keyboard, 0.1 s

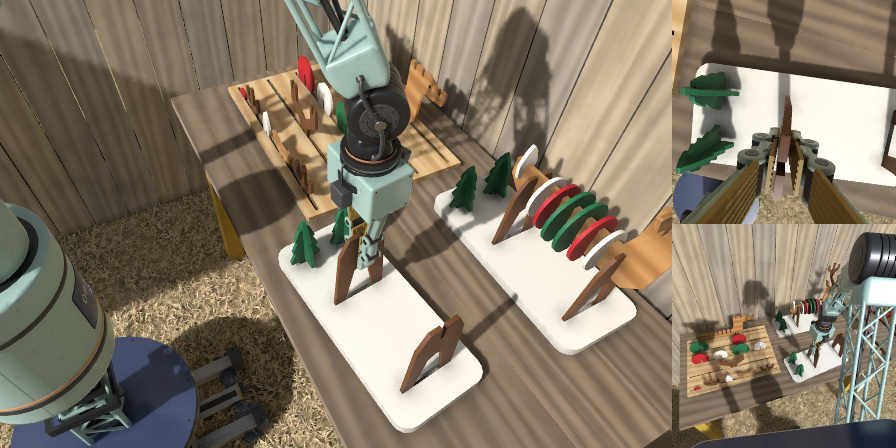R 57 723 545, 0 100 0, 55 0 -84, 14. Base. Camera 875, 1 76 65, 100 -1 0

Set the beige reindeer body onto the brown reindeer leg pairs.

> r3 x1
